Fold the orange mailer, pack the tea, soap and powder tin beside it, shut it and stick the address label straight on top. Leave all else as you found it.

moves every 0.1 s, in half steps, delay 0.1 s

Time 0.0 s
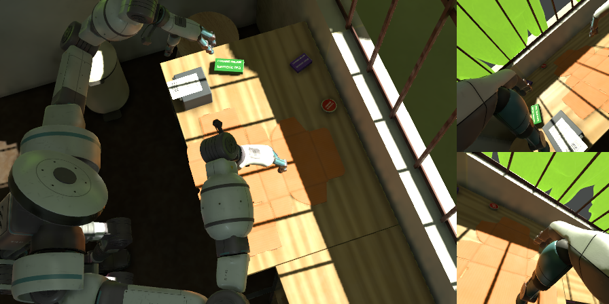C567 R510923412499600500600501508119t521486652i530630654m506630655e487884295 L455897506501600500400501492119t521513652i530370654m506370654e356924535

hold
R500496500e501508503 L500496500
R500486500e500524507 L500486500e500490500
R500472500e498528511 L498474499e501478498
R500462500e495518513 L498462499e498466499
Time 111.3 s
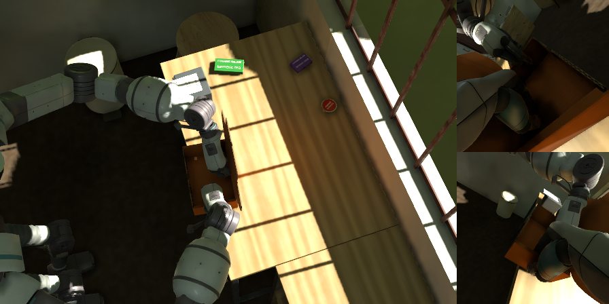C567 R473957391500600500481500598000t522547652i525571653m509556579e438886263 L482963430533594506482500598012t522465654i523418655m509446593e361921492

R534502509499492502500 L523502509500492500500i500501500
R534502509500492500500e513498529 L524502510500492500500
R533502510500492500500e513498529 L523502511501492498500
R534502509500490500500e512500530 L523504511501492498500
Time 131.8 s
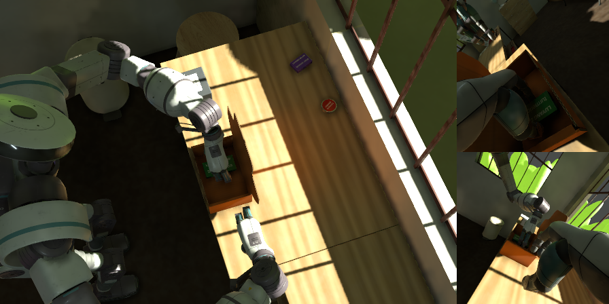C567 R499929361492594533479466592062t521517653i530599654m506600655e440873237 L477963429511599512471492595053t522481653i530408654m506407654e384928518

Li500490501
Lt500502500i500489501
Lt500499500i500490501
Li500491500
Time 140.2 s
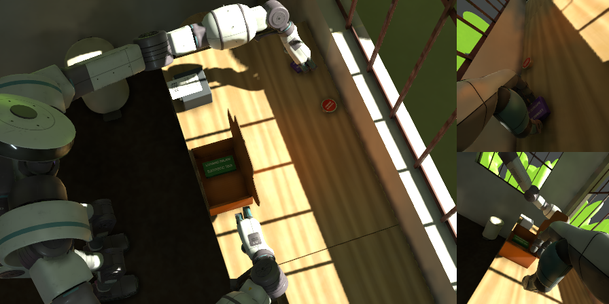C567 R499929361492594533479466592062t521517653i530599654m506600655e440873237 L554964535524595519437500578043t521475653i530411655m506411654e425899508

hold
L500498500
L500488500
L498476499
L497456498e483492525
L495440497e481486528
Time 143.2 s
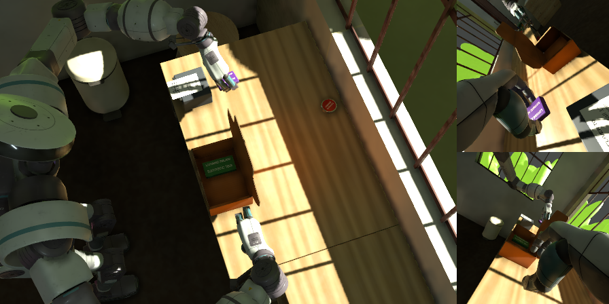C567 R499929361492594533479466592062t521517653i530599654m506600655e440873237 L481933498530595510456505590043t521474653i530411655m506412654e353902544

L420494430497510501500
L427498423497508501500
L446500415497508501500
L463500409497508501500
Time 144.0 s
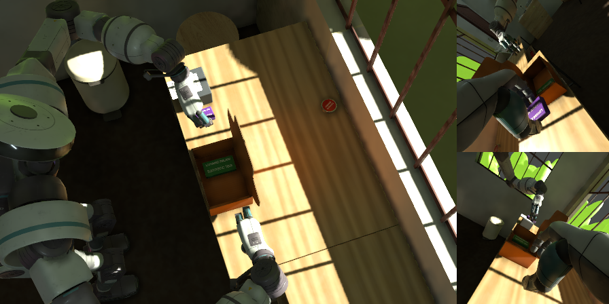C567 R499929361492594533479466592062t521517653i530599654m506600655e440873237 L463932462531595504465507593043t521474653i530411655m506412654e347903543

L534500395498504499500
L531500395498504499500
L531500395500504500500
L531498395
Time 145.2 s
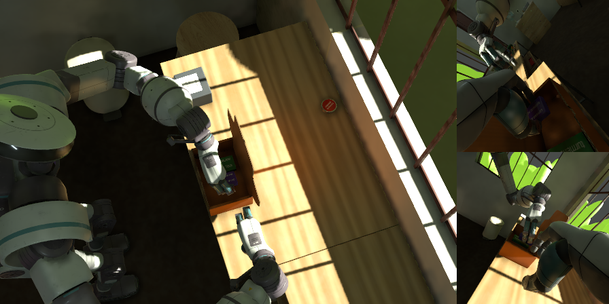C567 R500929361492594533479466592062t521517653i530599654m506600655e440873237 L482944409531595501470509595043t521474653i530411655m506412654e390932511

L507576504500502500500t502489499m500502500
L507560504
L505544503
L503534502t501492499i500506499
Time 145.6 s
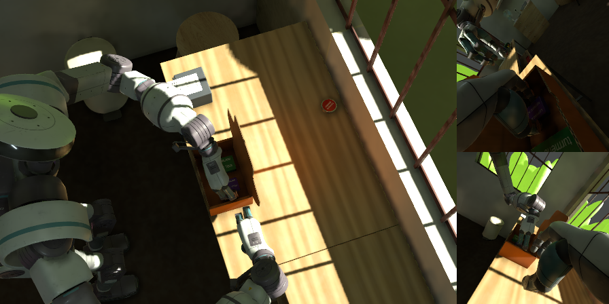C567 R500929361492594533479466592062t521517653i530599654m506600655e440873237 L483959410531595501471509595043t521475653i530411655m506412654e384936509

L502520501t500497500i500502500m500501500
Lt499500500i500499500m500499500
Lt500501500
Lt500501500i500499500m500499500
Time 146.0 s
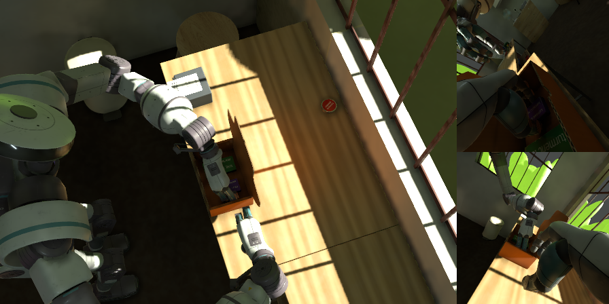C567 R499929361492594533479466592062t521517653i530599654m506600655e440873237 L484963410532595501471509595045t520475654i530410655m506411655e383937509

Lt500501500m500498500
L500500500t500503500i500497500m500496500
Lt501506500i500494500m500491500
Lt501505500m500491500
Lt501502500m500492500
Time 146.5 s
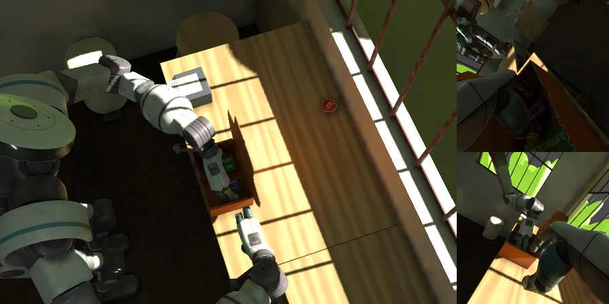C567 R499929361492594533479466592062t521517653i530599654m506600655e440873237 L484963410532595501471509595051t521479653i530406655m506407655e383937509

hold
hold
Lm500501500
Lm500503500
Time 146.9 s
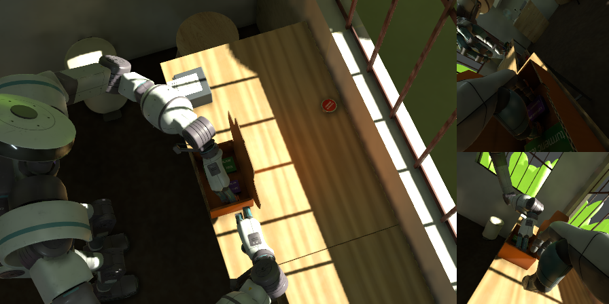C567 R500929361492594533479466592062t521517653i530599654m506600655e440873237 L484963410532595501471509595059t521481653i530403655m505400655e383937509

hold
hold
Lm500501500
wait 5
L501500503
hold
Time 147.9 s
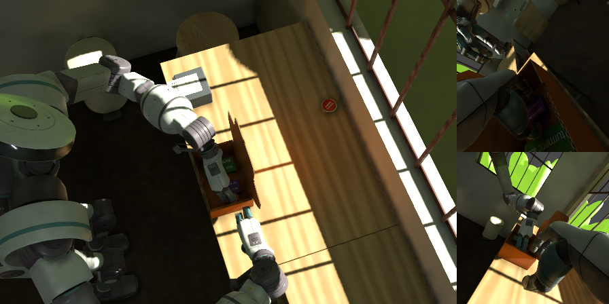C567 R500929361492594533479466592062t521517653i530599654m506600655e440873237 L484963410532595501471509595057t521481653i530403655m506403655e383937509

hold
hold
L497470498
L492436498
L490408497
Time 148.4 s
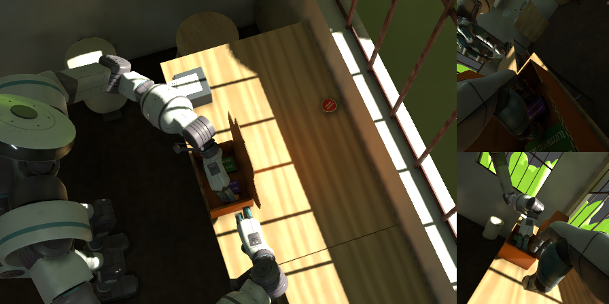C567 R500929361492594533479466592062t521517653i530599654m506600655e440873237 L484961410532595501471509595057t521481653i530403655m506403655e383937509

L487400499t500502500i500499500m500499500
L482412515500498500500t500505500i500495500m500495500
L479434541t500509500i500492500m500492500
L472464572t500509500i500491500m500491500
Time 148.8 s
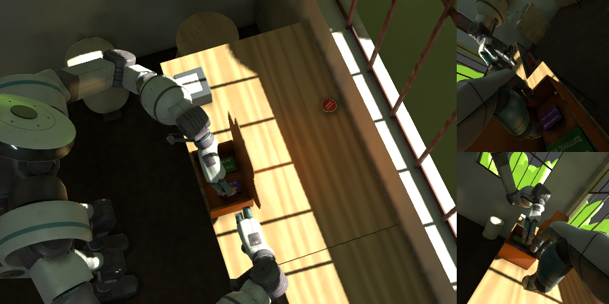C567 R500929361492594533479466592062t521517653i530599654m506600655e440873237 L481941411532595501470509595060t521482653i530402655m506401655e389931512

L469484597
L465496607
L467498608502498501500
L468498606
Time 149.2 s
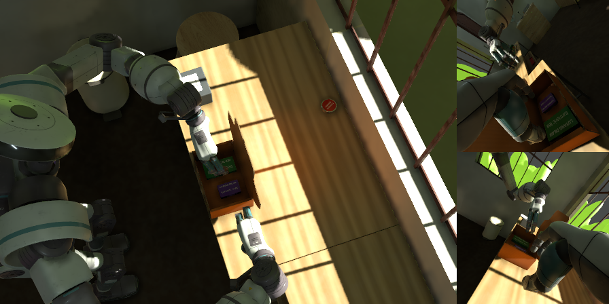C567 R499929362492594533479466592062t521517653i530599654m506600655e440873237 L474936429532595501470509595077t521491653i530393655m505393655e376923526

L466498605
L466498605500498500500
L467498608
L470498607
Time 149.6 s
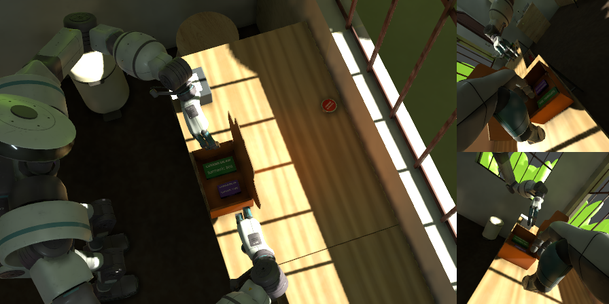C567 R500929361492594533479466592062t521517653i530599654m506600655e440873237 L467935451533595503469508595078t521491653i530393655m505393655e356911539

L476498604
L494500598503498499500
L513500596
L538500589503496499500
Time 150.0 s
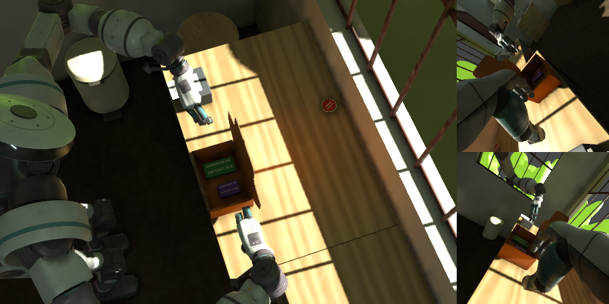C567 R499929361492594533479466592062t521517653i530599654m506600655e440873237 L462934474533594503468508595078t521491653i530393655m505393655e340897546

L559502581504496500500
L576504565504496500500
L587506546504496500500
L597508524504496498500
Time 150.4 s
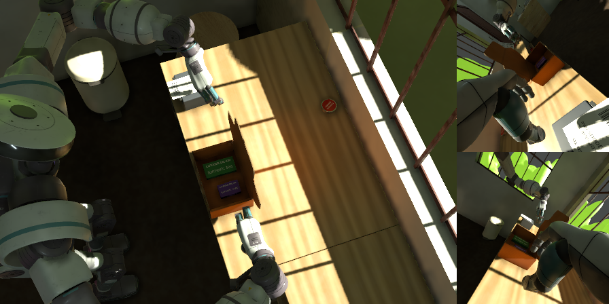C567 R499929361492594533479466592062t521517653i530599654m506600655e440873237 L473935491533594506466506594078t521491653i530393655m505393655e345898546

L603508507504494498500
L608510494505494499500
L610512486505496499500
L611512484505496499500
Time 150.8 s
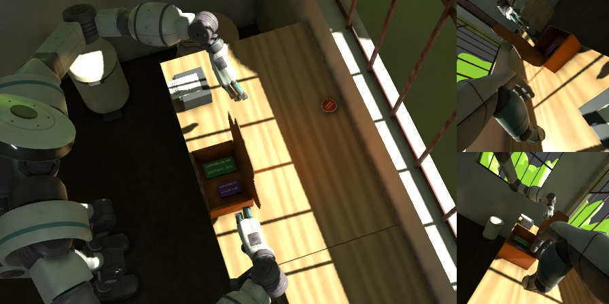C567 R499929361492594533479466592062t521517653i530599654m506600655e440873237 L494937495534594508463505593078t521491653i530393655m505393655e364907540

L611512484504496498500
L611510484505496496500
L611512484505496496500
L611510484505496496500
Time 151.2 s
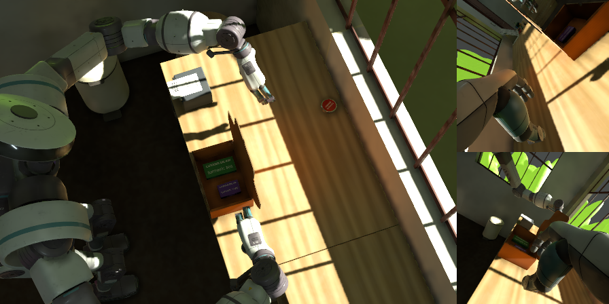C567 R500929361492594533479466592062t521517653i530599654m506600655e440873237 L518940493534593511461504592078t521491653i530393655m505393655e386911530

L612512482505496499500
L612510482505494499500
L611510484505494496500
L611510484505496496500e592472438
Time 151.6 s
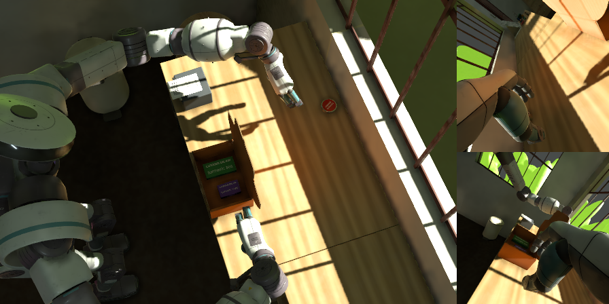C567 R500929361492594533479466592062t521517653i530599654m506600655e440873237 L541942491534593514458502591078t521491653i530393655m505393655e407910518

L611510484505496496500e595462433
L613508485505496496500e596456424
L604508484505496496500
L567504488
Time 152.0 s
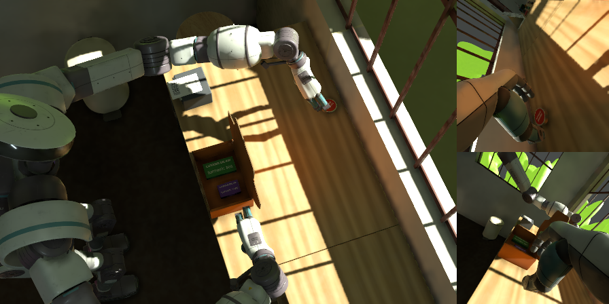C567 R499929361492594533479466592062t521517653i530599654m506600655e440873237 L565945489535592516455501589078t521491653i530393655m505393655e427902504

L525500494
hold
hold
hold
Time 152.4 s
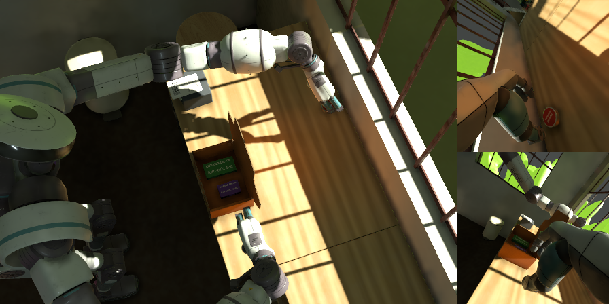C567 R500929361492594533479466592062t521517653i530599654m506600655e440873237 L573946487536592518454500589078t521491653i530393655m505393655e435898497

hold
L502502497
L502500497
L501500498
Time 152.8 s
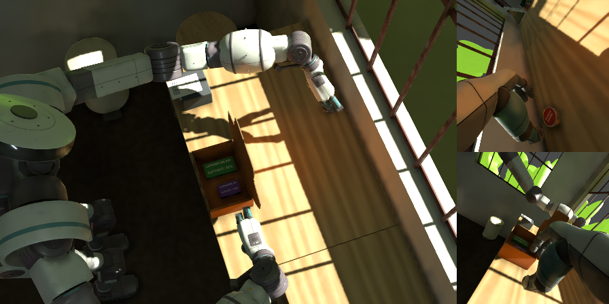C567 R500929361492594533479466592062t521517653i530599654m506600655e440873237 L573946487536591518454500589078t521491653i530393655m505393655e435899497

hold
hold
hold
L502524501t500496500i500502500m500504500
L505548503t500495500i500504500m500505500
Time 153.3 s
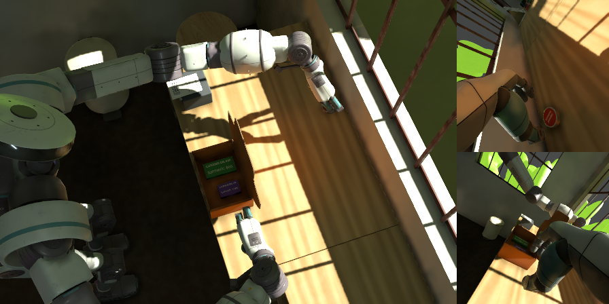C567 R500929361492594533479466592062t521517653i530599654m506600655e440873237 L573946487536591518454500589078t521491653i530393655m505393655e435899497

L506562506
L507556504t500500499i500499500m501500500
L505546503t500497500i500502500m500501500
L503532502t500500499i500501500
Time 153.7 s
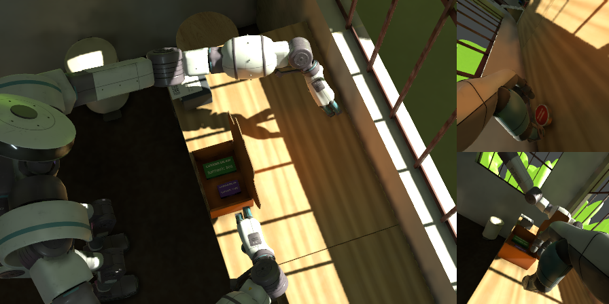C567 R500929361492594533479466592062t521517653i530599654m506600655e440873237 L574957488536592518454500589070t521487653i530396655m506397655e436901492

L503524502t500498500i500501500
L502524501t500494500i500503500m500503500
L502516501t500500501i500501500m500501500
hold
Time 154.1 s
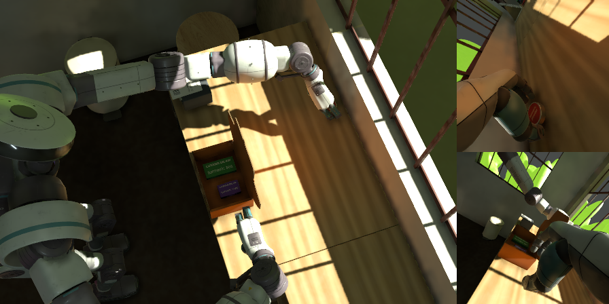C567 R499929361492594533479466592062t521517653i530599654m506600655e440873237 L575964488536591518454500589067t522485653i530397655m506398655e438901489

Lt500503500m500499500
Lt500499500i500502500m500502500
Lt500496500i500505500m500505500
Lt500495500
Li500505500m500505500
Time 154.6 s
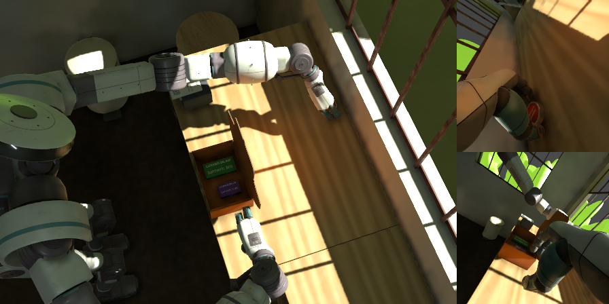C567 R499929361492594533479466592062t521517653i530599654m506600655e440873237 L575964488536591518454500589063t521484654i530400655m506401655e438902489

Lt500496500i500505500m500505500
Lt500496500i500505500m500505500
Lt500496500i500506500m500505500
Lt500496500i500506500m500505500
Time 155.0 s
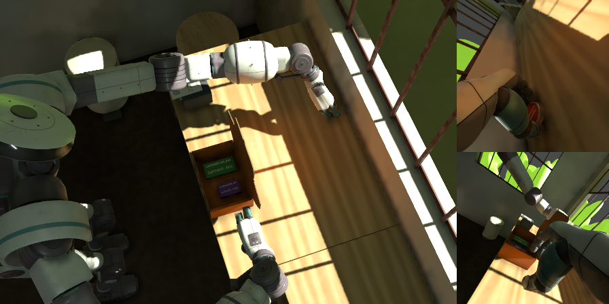C567 R499929361492594533479466592062t521517653i530599654m506600655e440873237 L575964488536591519454500589052t522479654i530406655m506407655e438902489

Lt500496500i500506500m500505500
Lt500500499i500501500m500506500
Lt500498499i500503499m500501499
Lt500492499i500505499m500501499
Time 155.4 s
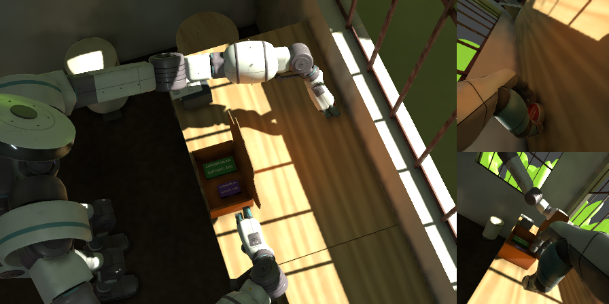C567 R499929361492594533479466592062t521517653i530599654m506600655e440873237 L575964488536591519454500589046t522478654i530410655m506412655e438902489

Lm500500499
hold
Lt501492499i500506499m500502500
Lt501491499i500508499m500503500
Lt501490499
Lt501488498i499509498m500503499
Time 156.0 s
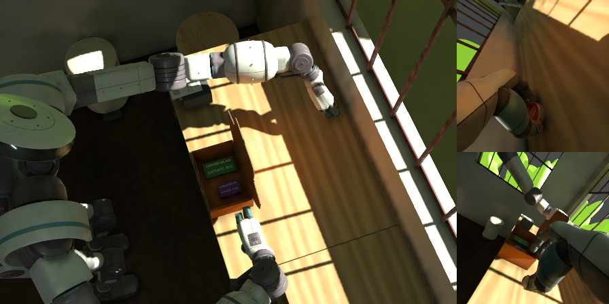C567 R499929361492594533479466592062t521517653i530599654m506600655e440873237 L575964488536591518454500589044t521476653i530412655m505413654e438902489

hold
Lt501486498i499509498m501503499
L500500500
L500490500
L498478499
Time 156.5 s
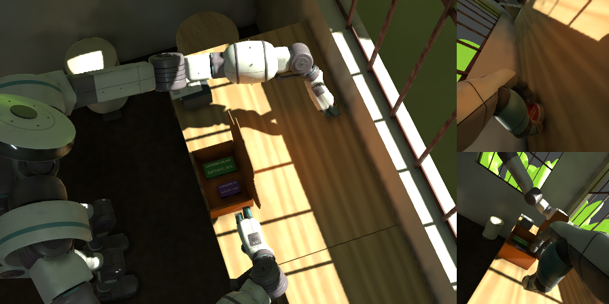C567 R499929361492594533479466592062t521517653i530599654m506600655e440873237 L575964488536591518454500589043t521476653i530412655m506413654e438902489

L495456497
L492440498
L490432497t500494499i500505500m500505500
L493436496i500504500e491482527
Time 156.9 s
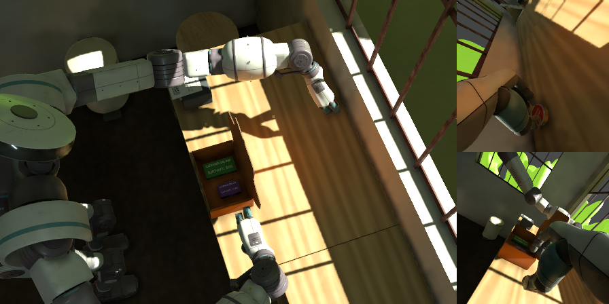C567 R500929361492594533479466592062t521517653i530599654m506600655e440873237 L574956488536591519454500589025t522464652i529420653m506416654e436901493

L495464497t499505502i501498502m499500501
L498488499t499502502i501499501m499502501
Lt499501502i500502501m500504501
Lt500496500i500505500m500505500
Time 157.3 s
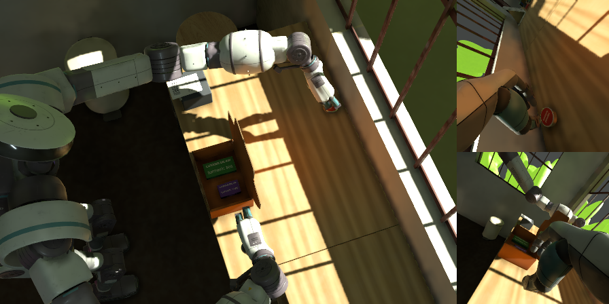C567 R499929361492594533479466592062t521517653i530599654m506600655e440873237 L573947487536591519454500589025t521465653i530421655m506418654e435899497

Lt500495500i500505500m500506500
Lt500494500i500505500m500506500
Li500505500m500505500
L502498501t500495500i500505500m500506500
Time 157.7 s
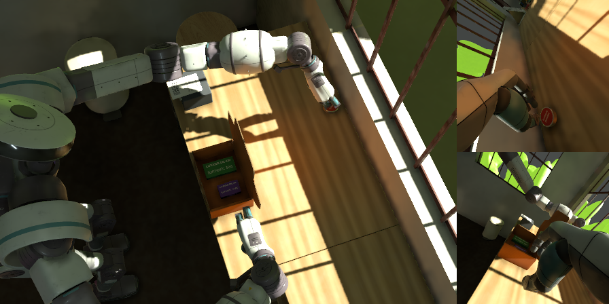C567 R499929361492594533479466592062t521517653i530599654m506600655e440873237 L573947487536591518454500589013t521460653i530426655m506425655e435899497

Lt500495500i500506500m500506500
L500500500t500495500i500506500m500506500
Lt500495500m500505500
Lt500495500
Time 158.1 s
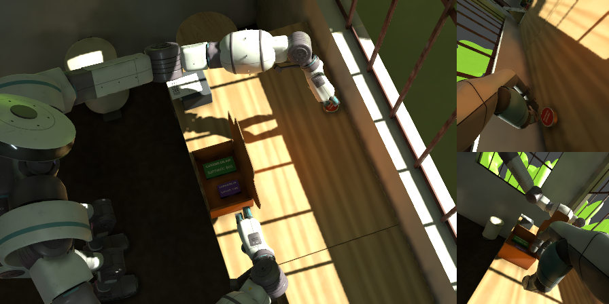C567 R500929361492594533479466592062t521517653i530599654m506600655e440873237 L573947487536591518454500589001t522454653i530433655m506433655e435899497

Lt500497499i500503499m500502499
Lt500493498i500506498m500503499
L499500502t501491496i500507497m500503498
L498498503t500496499i500503499m500501500
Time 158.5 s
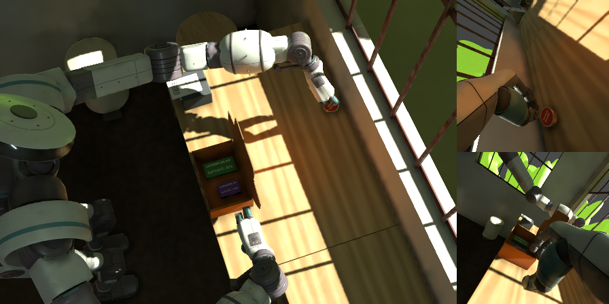C567 R500929361492594533479466592062t521517653i530599654m506600655e440873237 L573947487536591518454500589000t521451653i530435655m506436654e435899497

hold
hold
hold
hold
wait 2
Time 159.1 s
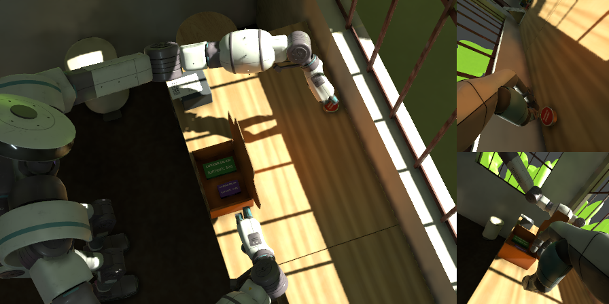C567 R499929361492594533479466592062t521517653i530599654m506600655e440873237 L573947488536591518454500589000t521450653i530435655m506437654e435899497

Lt500498499i500502499
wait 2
L502502501499496502500t500501500i500499500m500496500
L504504500498494503500t500514502i500485502m500485502
L504506500497492505500t500527501i501471501m500471501
L504504500497492505500t501530500i499469500m500467501
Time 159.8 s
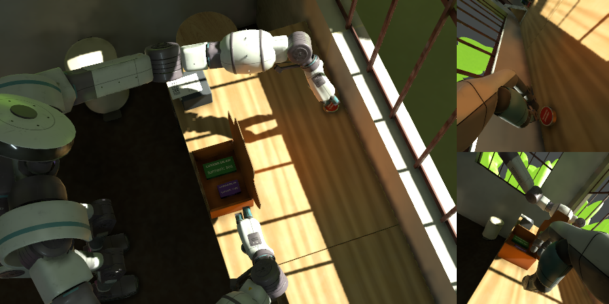C567 R499929361492594533479466592062t521517653i530599654m506600655e440873237 L573948488534592518452500588008t521457654i531428656m506428655e435898496

L504504500498492503500t500524499i499481499m500478499
L504504500498492503500t500513499i499488499m500487499
L503504502498490503500
L504502500498490503500
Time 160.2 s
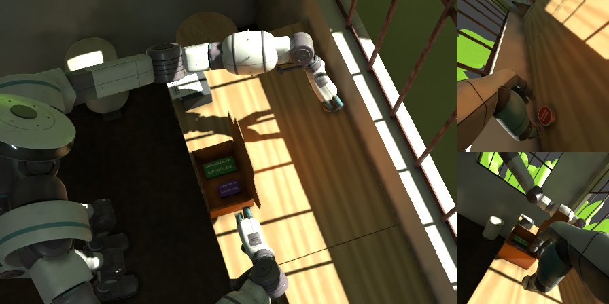C567 R499929361492594533479466592062t521517653i530599654m506600655e440873237 L574949488530594518446500584063t521484653i530401655m506400655e437897495

L504504500495492504500
L504506500495492504500
L503506502498492503500
L503506499498492503500
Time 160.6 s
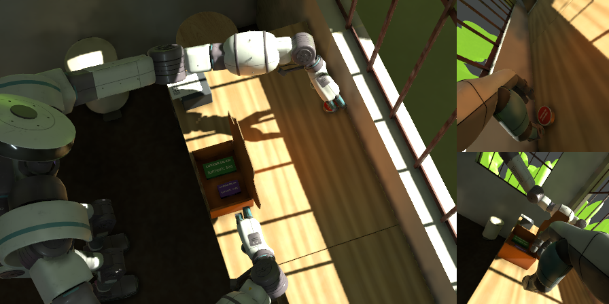C567 R500929361492594533479466592062t521517653i530599654m506600655e440873237 L575950488526595518441501581066t521485653i530399655m506398655e438896493

L504504500497492505500
L503504502497492505500
L504504500498492503500
L504504500498492503500
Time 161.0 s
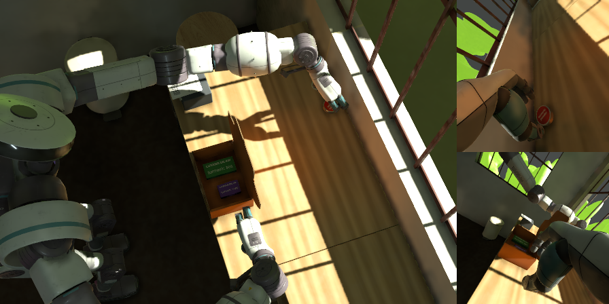C567 R500929361492594533479466592062t521517653i530599654m506600655e440873237 L575951488521596517436501577066t521485653i530399655m506398655e440895492

L504504500497492505500
L504504500497492505500
L503510502498492503500
L503518502499494502500m500501500
